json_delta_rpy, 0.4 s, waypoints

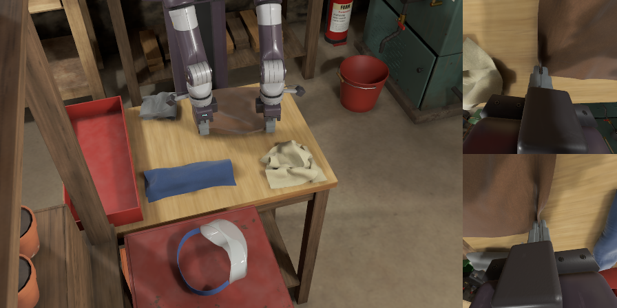R 531 -102 822, -1 0 -100, 100 1 -1, 2. L 571 102 817, -2 1 -100, -98 20 2, 5. Base. Camera 1597 -250 1874, -66 14 -74, 24 97 -3

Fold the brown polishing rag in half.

{"right": {"position": {"x": 1.1, "y": 0.2, "z": -0.7}, "grip": 0.01}, "left": {"position": {"x": -0.7, "y": 1.2, "z": -6.4}, "rotation": {"roll": 0.1, "pitch": 0.1, "yaw": 0.0}, "grip": 0.00}, "base": {"forward": 0.1, "left": 0.0, "turn_left": 0.0}}
